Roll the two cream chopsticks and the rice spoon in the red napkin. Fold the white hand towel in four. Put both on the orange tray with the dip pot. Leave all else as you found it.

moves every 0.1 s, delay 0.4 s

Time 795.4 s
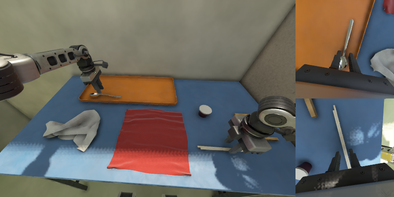C545 R577611291500600500493500400028e627532244 L432607369514599499493500400024e410538300

R500506500 L500511499
R500504500
L500502500
hold
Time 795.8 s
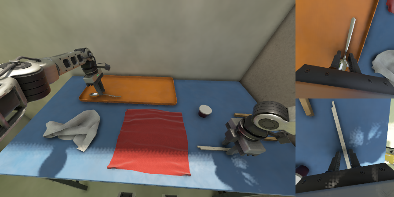C545 R577616291500600500493500400028e626534246 L432613370513599490494491401024e424544305

hold
R500500500500500500472 L499500500500501500476
R500500500500501500500
hold
R500499500500499500500 L501500500500499500500
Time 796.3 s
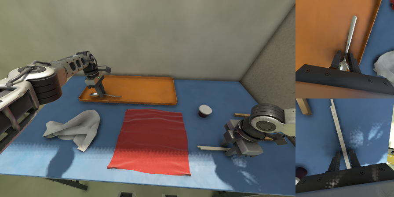C545 R577618291500600500493500400028e626534246 L432616369514598489494490401024e428546305

hold
R500500500
hold
hold
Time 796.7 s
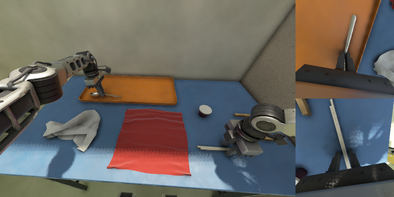C545 R577618291500600500492500400015e626534246 L432616369513598489493490401005e429546305

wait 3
R499493500 L499496500
R497485501 L499492500
R489475505 L500487500501500500500
R478470509 L501484499502500500500
